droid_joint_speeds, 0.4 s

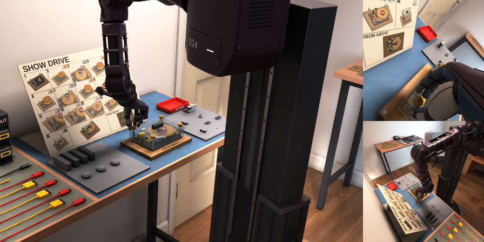R joints 28 82 -113 100 -125 50 18, 29 -469 76, 0 0 -100, -91 -42 0, 21, tips 12 23 104, 20 56 105, 5 56 105, -8 34 55, -18 32 50. Torso joints 915. Base. Camera 719 799 754, -52 -75 -41, -83 55 6

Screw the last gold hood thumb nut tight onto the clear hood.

[-0.01, 0.00, 0.00, 0.00, -0.01, -0.01, 0.02, 0.74, 0.000, 0.000, 0.000, 0.000, 0.000, 0.000, 0.000, 0.000, 0.000, 0.000, 0.000, 0.000, 0.000, 0.000, 0.000, 0.000, 0.000, 0.000, 0.000]
